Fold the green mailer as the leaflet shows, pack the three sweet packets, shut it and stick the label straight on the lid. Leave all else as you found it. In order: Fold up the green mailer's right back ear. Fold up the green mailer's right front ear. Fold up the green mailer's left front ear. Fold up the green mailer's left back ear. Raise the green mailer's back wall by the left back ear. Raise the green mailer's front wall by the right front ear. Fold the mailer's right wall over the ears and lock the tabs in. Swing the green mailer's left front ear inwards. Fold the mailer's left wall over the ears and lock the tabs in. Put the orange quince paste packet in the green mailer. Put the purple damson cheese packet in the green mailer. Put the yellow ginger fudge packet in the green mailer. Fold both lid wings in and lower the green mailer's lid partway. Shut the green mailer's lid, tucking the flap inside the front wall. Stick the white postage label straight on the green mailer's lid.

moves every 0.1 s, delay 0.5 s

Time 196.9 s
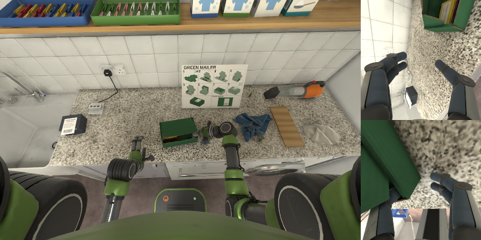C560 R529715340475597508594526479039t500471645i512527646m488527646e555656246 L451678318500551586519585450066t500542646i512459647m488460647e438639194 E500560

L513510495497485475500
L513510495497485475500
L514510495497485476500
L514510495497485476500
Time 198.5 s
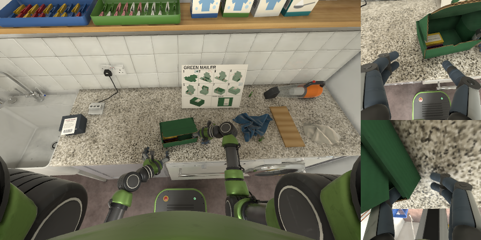C560 R529715340475597508594526479039t500471646i512527646m488527646e555656247 L469693313504562578600504492089t500554646i512448647m488447646e432635190 E500560

L491523549
L492525541
L493523534
L495519525
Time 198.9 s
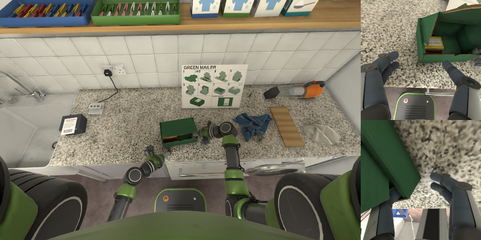C560 R529715340475597508594526479039t500471646i512527646m488527646e555656247 L470699323506563577599487503089t500554646i512448647m488447646e435640196 E500560

L497514517
L498508509
hold
hold
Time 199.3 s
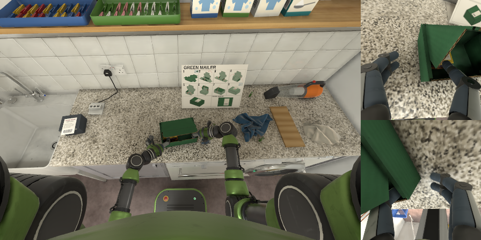C560 R529715340475597508594526479039t500471645i512527646m488527646e555656246 L468707338506563577599487503089t500554646i512448647m488447646e442649210 E500560

hold
hold
hold
L500500499
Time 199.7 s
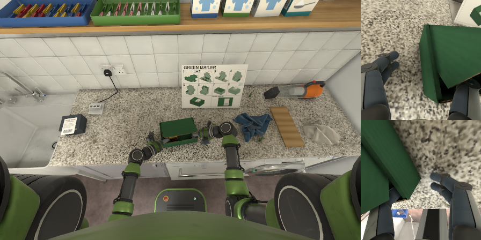C560 R529715340475597508594526479039t500471645i512527646m488527646e555656246 L467711344506563577599487503089t500554646i512448647m488447646e443652218 E500560

L500502499
L500504499
L500505499
L501504500
L502504499
L504503500
L507502500
